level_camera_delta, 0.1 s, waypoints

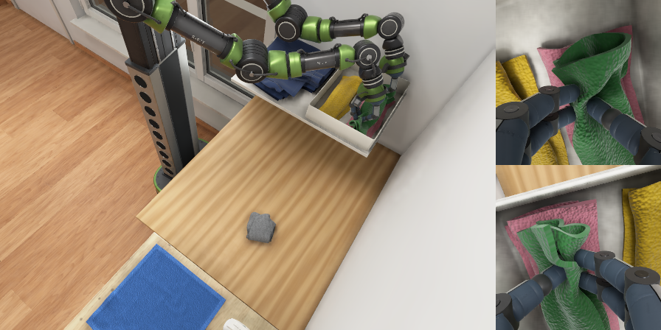R 439 843 727, 1 100 -1, -72 1 70, 6, tips 0 -18 145, 12 5 147, -12 5 146. L 538 841 859, 1 100 0, 54 -1 -84, 6, tips 0 16 146, 12 -7 147, -12 -7 147. Base. Camera 1241, 4 85 52, 100 -5 0

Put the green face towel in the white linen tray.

R496504503500499501494t500509497i500492497m500493497 L496504503500499501494t500489496i500507497m500510496 B500500500
